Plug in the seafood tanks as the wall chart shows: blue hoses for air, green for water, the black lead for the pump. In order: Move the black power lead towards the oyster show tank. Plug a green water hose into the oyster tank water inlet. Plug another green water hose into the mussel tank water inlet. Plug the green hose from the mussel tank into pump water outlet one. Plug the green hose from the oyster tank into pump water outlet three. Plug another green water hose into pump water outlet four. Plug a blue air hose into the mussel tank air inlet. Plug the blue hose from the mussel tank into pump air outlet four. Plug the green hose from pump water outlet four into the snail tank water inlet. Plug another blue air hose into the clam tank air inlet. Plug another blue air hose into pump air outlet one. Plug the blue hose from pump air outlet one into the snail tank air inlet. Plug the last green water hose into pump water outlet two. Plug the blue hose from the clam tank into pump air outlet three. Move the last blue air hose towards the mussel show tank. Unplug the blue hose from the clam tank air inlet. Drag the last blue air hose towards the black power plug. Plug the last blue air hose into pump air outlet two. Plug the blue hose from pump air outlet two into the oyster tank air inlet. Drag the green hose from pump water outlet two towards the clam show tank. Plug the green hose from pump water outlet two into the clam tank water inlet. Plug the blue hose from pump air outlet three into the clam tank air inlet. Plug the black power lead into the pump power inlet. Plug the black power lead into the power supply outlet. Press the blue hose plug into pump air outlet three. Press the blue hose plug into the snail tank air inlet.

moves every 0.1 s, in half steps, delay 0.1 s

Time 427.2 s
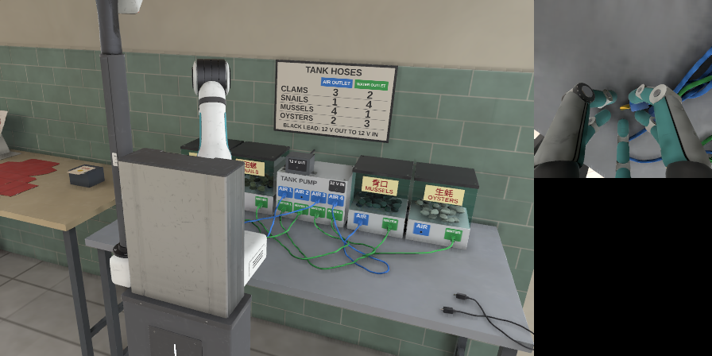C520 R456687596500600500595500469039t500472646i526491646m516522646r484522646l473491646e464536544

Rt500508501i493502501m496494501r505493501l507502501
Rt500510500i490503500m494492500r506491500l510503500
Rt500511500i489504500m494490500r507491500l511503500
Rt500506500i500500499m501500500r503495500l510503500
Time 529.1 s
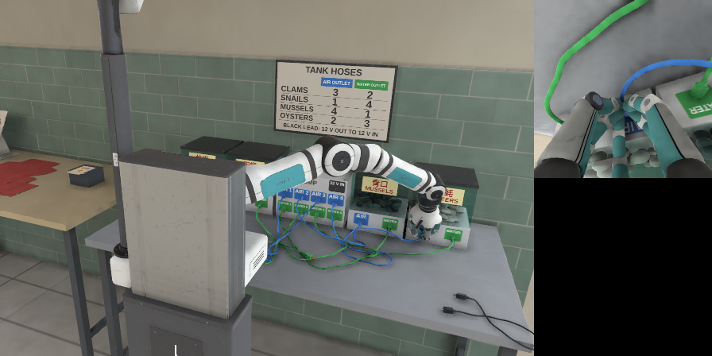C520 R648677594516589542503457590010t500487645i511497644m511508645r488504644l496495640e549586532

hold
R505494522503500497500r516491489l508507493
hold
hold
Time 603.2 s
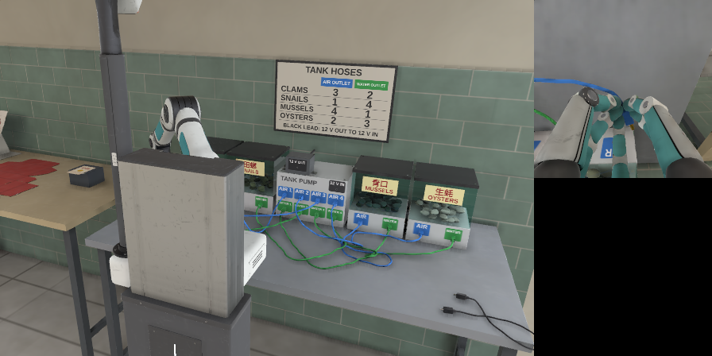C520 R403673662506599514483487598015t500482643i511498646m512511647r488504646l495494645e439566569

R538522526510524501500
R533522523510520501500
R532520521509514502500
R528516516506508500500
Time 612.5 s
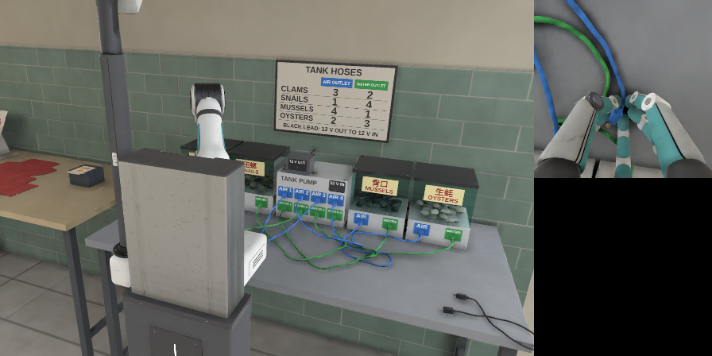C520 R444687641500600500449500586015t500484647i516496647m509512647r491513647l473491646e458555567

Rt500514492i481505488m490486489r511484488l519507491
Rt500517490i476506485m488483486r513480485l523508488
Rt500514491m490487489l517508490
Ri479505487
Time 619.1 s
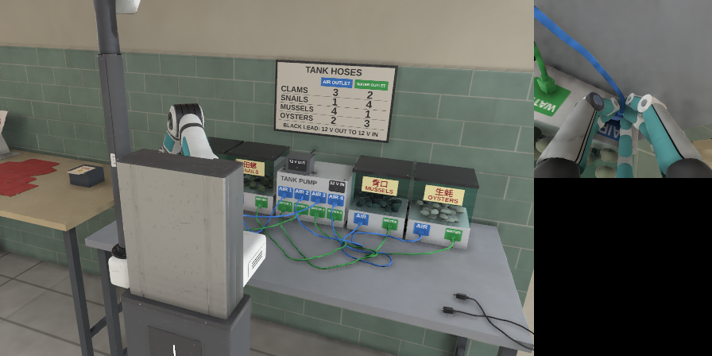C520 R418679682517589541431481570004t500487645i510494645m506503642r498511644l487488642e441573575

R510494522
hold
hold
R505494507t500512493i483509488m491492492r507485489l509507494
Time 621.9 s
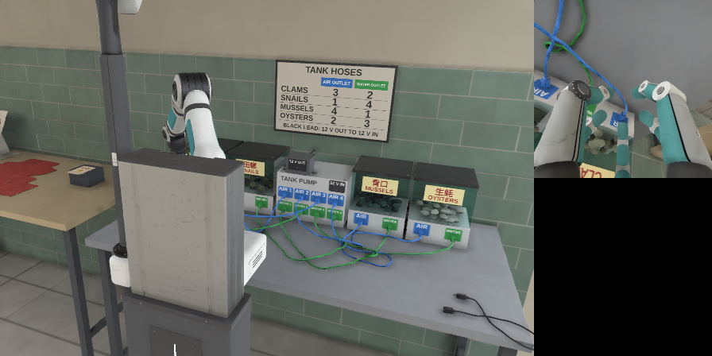C520 R422658653509596525430489570052t500466647i532489646m520527646r480527647l468489647e450545553

R564466392494496500500
R573470397494496500500
R579474402493494499500
R587482409493494499500
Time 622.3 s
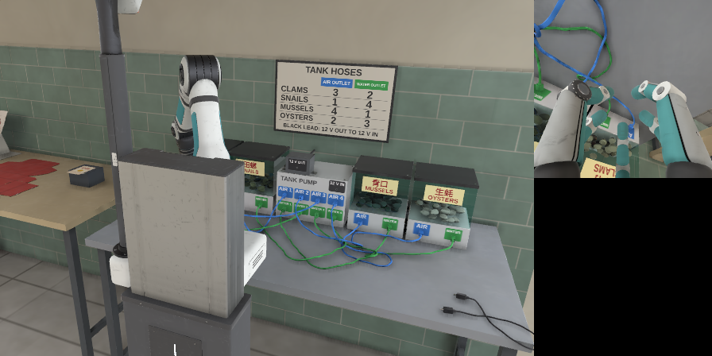C520 R436650628507597522427490568052t500466647i532489646m520527646r480527647l468489647e459532534

R595488415494496500500
R602492421494496500500
R609494427494494498500
R610496428494494498500
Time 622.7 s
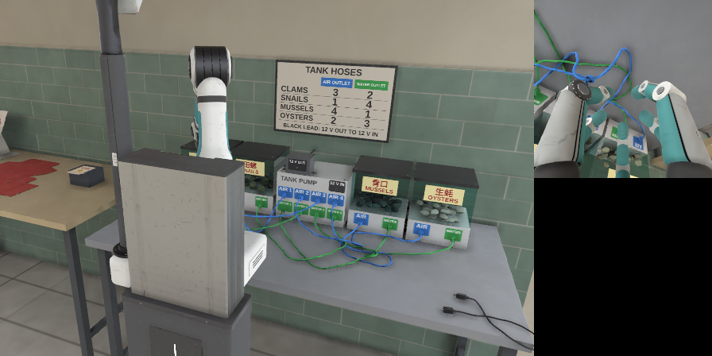C520 R456647609506598519425492565052t500466647i532489646m520527646r480527647l468489647e468526516

R610496428496496499500
R610496428496496499500
R612496429493496499500
R612498432493496499500
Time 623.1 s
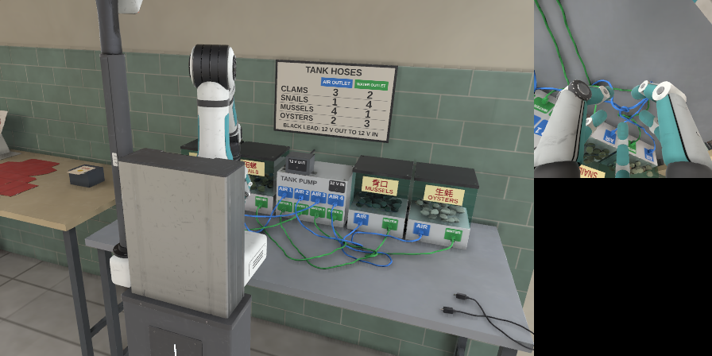C520 R479646593505599516422494562052t500466647i532489646m520527646r480527647l468489647e470525501

R613500433496494499500
R616502436496494499500
R618502440494496498500
R620504444494496498500
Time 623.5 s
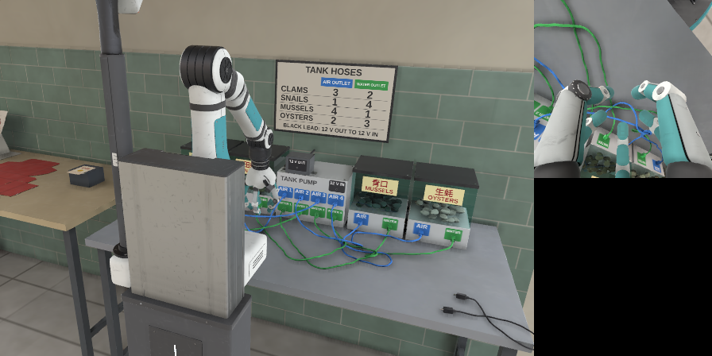C520 R503647579504599514420495559052t500466647i532489646m520527646r480527647l468489647e467526495

R614506452496496499500
R573504469496498499500
R527500489497498497500
hold
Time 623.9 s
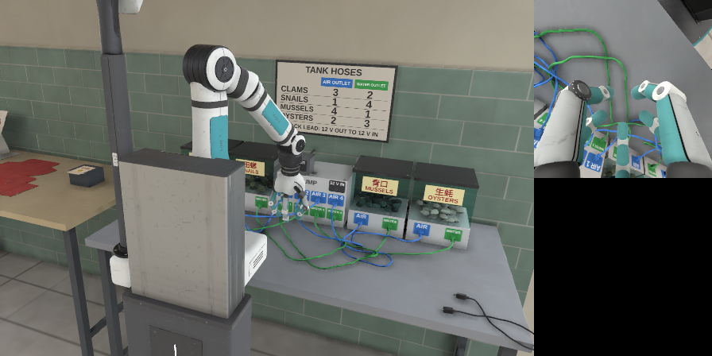C520 R524648568502599511418496557052t500466647i532489646m520527646r480527647l468489647e468525500

hold
hold
hold
R503500500
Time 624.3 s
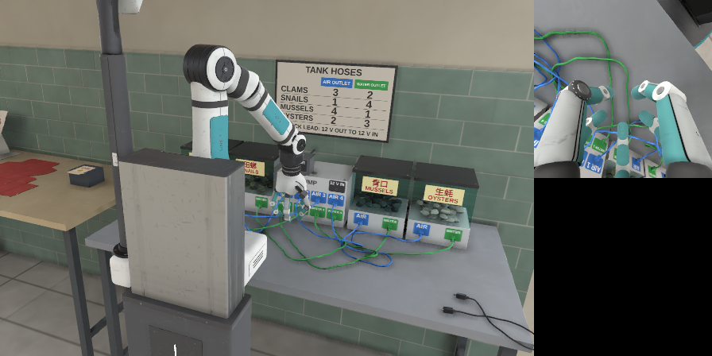C520 R525648568504599510418497557052t500466647i532489646m520527646r480527647l468489647e469525500

R502502501
hold
hold
hold
R552502478499498502500
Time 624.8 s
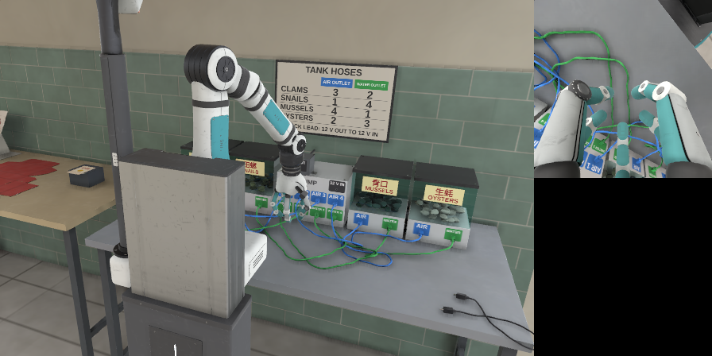C520 R525648569504599510418497557052t500466647i532489646m520527646r480527647l468489647e469525501

R603506455497496500500
R622508445496496502500
R619506445494496500500
R620506447496494499500
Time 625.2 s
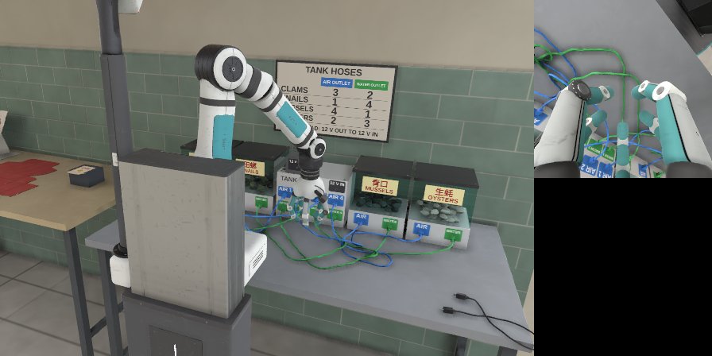C520 R542649561502600509416497555052t500466647i532489646m520527646r480527647l468489647e476525506

R620508447496494499500
R619510445494496500500
R619510445496496499500
R616514446496494499500
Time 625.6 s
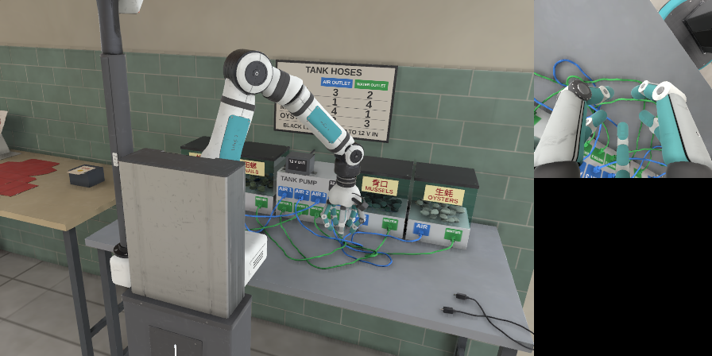C520 R568651550501600506414498552052t500466647i532489646m520527646r480527647l468489647e492529512

R613518446496494499500
R612522448496496499500
R612524448496496499500
R609526448496494499500
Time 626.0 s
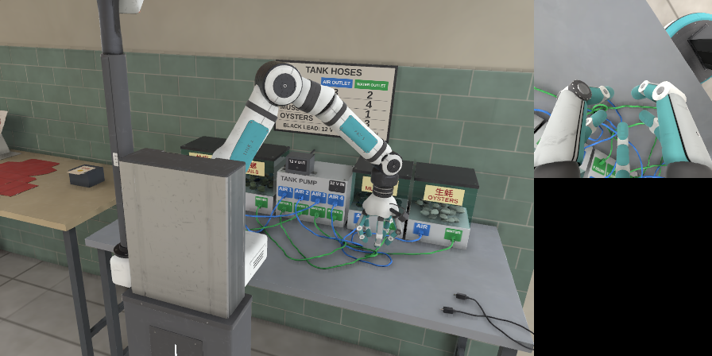C520 R593655538500600503412498548052t500466647i532489646m520527646r480527647l468489647e511536513

R609526448496494499500
R609526448
R608526449498496499500
R604528451498494499500
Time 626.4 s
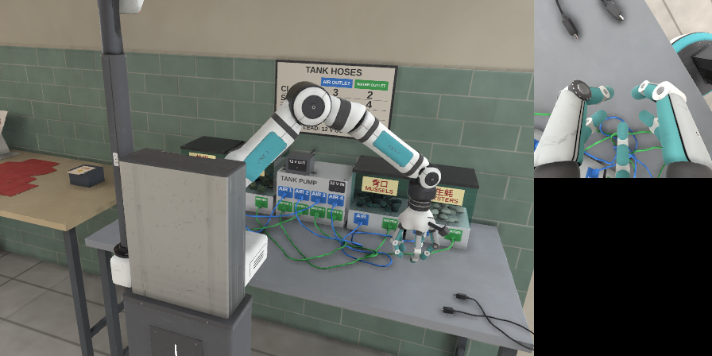C520 R617661527499600501411499545052t500466647i532489646m520527646r480527647l468489647e529549512

R598532452500494497500
R591538456500496497500
R582542462500496497500
R568540468
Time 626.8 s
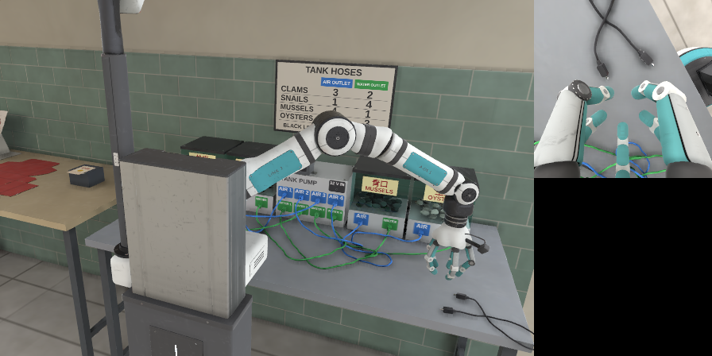C520 R639668516499600501409499542052t500466647i532489646m520527646r480527647l468489647e545567508

R553536474
R538526482
R523516488
R509504495
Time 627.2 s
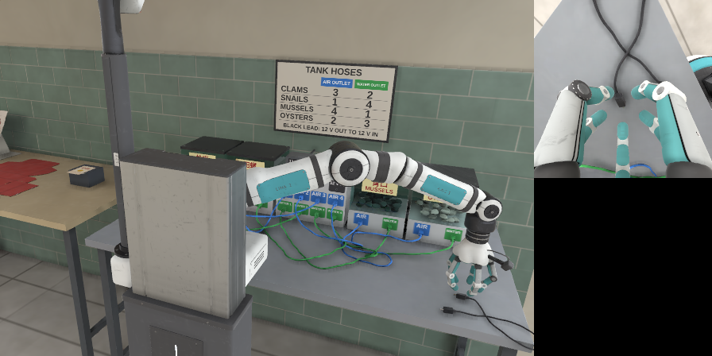C520 R651676510500600501409499540052t500466647i532489646m520527646r480527647l468489647e554585506

R501500498500498500500
hold
hold
R498496499
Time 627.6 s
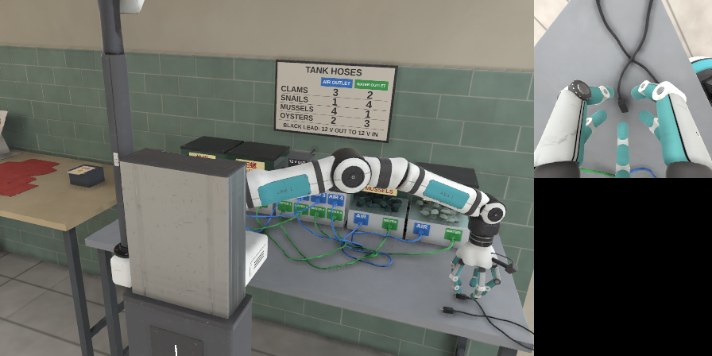C520 R653678509499600501408499540052t500466647i532489646m520527646r480527647l468489647e555588505

hold
R500504503t500503500i497501500m498498500r503497500l503501500
R504516508498498499500t500505500i496502500m497496500r503496500l505502500
R505528509498496499500t500505500i496502500r503496500
R505538509t500501499i498501499m499498499r502498499l502501499
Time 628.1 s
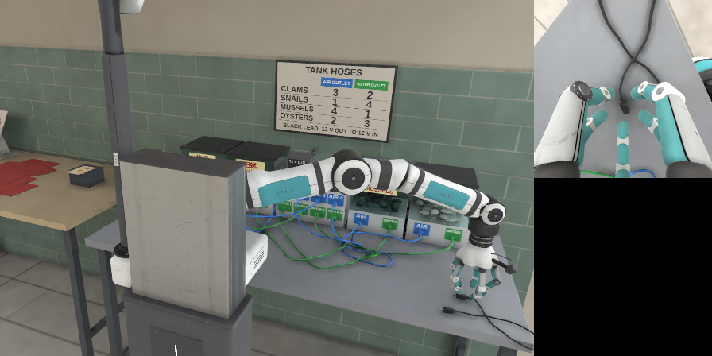C520 R654679510500600500408500539047t500468647i530490647m518526646r481525647l470490647e555590506

R503536505501498498500t500506497i491503496m495492496r506492496l509503496
R500526503t500500501i499500500m501500500r501499500l501500500
R498510499t500505499i493502498m496494498r504494498l507502498
R498502499t500509496i488504495m492490495r508489494l513504494
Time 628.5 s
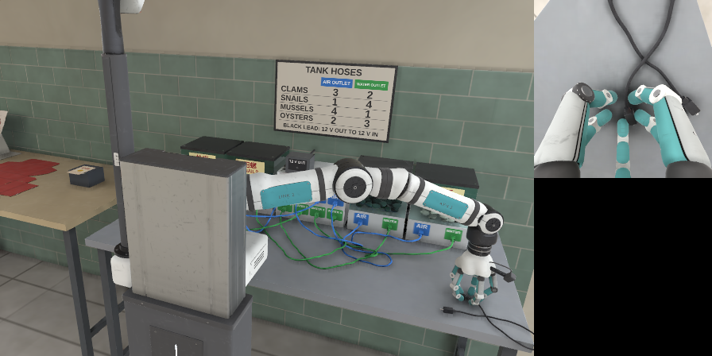C520 R655686512500600500407500537036t500473645i525492644m515521644r485520645l476492645e557595506

Rt500514493i482506490m488484490r512484489l519506490
Rt500508497i490503495m492491495r508491494l511504495
Rt500505498i493503496m491493495r509493494l506502497
Rt500504499i492504496m490492494r510493495l506502497
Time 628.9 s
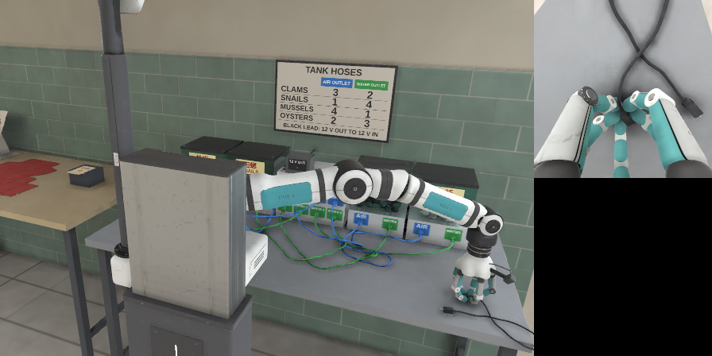C520 R655687512500600500407500537017t500484640i513495640m513512641r487510641l489496639e557596506

Rt500505499i491504496m490491494l507503497
Ri491504496m490491494r511493494
Rt500505498i490504495m489491493r512492493l507503496
Rt500506497i489505494m489490492r512491493l508503496
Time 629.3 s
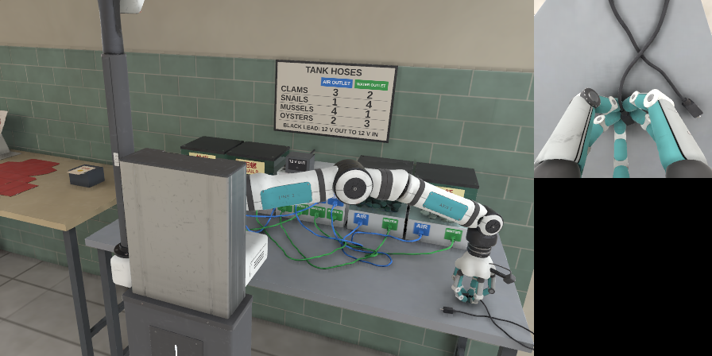C520 R655687512500600500407500537015t500486642i513495641m513512642r487509642l490496640e557596506

hold
Rt500506497m488489492l509503495
Ri488505494r513491492
R496498499t500506497l509504495
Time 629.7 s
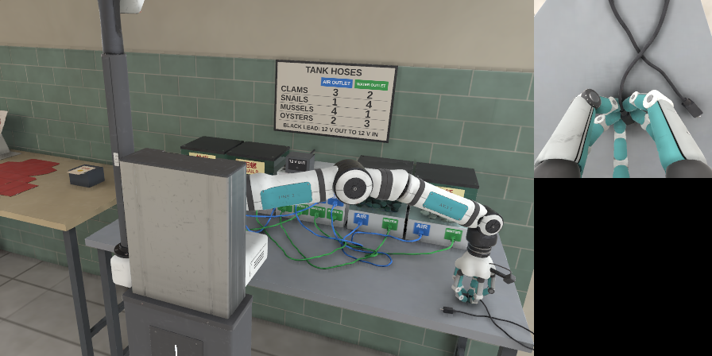C520 R655687512500600500407500538014t500486642i513495641m512512643r488508642l490496640e557596506

R493498499t500507497i488505493m488489491
Rl510504495
Ri487505492m487488491r513490491l510504494
Rt500508496r514490491l511504494
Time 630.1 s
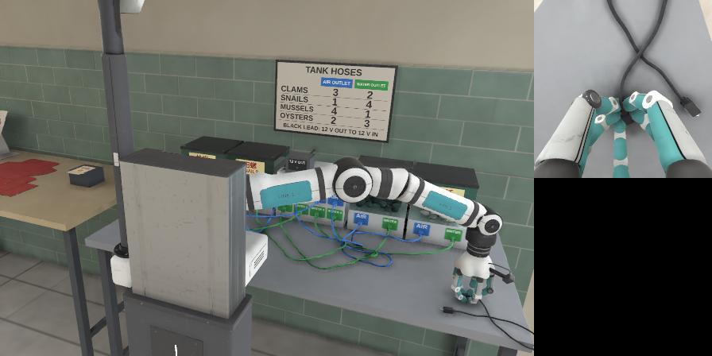C520 R654687512500600500407500538014t500486643i513495642m512511643r487508643l490496641e557595506

hold
hold
Rt500508495i486505492m487487490r514489491
Rl511504493
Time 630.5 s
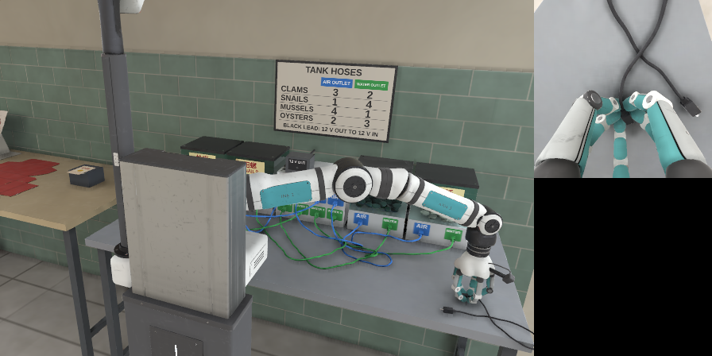C520 R654687512500600500407500537014t500487643i513495642m512511644r488508643l491496641e557595506

Rr514489490
Rt500509495m486487489l512505493
hold
hold
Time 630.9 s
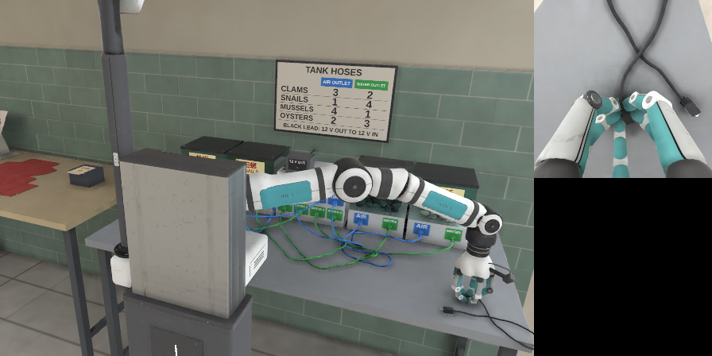C520 R654687512500600500407500537013t500487643i513495643m512511644r488508644l491496642e557595506

Rt500508495i487505492m487488490r512490490l510504493
Rt500500499i496502497m493496496r506498496l501501498
Rt500488502i509498502m502508501r497510501l487497503
Rt500484503i516496504m506513502r493515503l481495505
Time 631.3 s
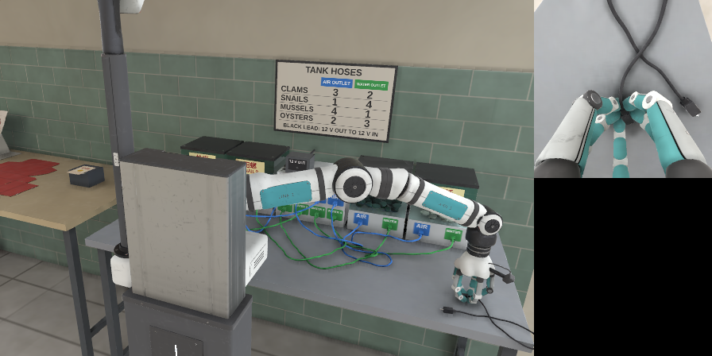C520 R654687512500600500407500537015t500485644i513495643m512511644r487508643l490496642e557595506

Rt500485503i517495504m506514503r493516504l482495505
Ri510497502m506512502r496513502
Rt500494501i505498501m504509501r500506501l496499501
Rt500498500i503499500m503506501
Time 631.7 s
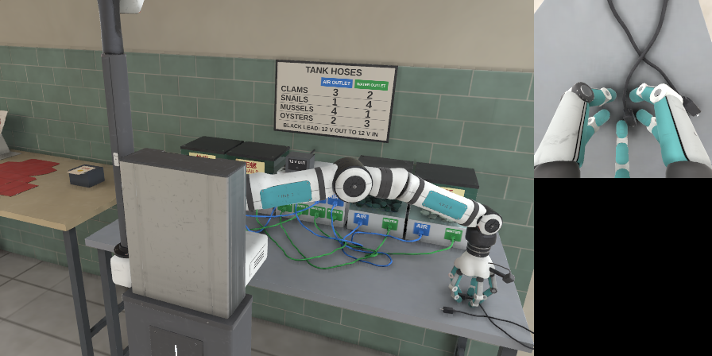C520 R654687512500600500407500537045t500470646i528491646m518525646r481524646l472491646e557595506

Rt500499501i502499501
Rt500503499i496501499m499498499r503497499l504501499
Rt500510497i487504495m493489496r507490495l512504495
Rt500515493i479507490m488482491r512483490l520506490
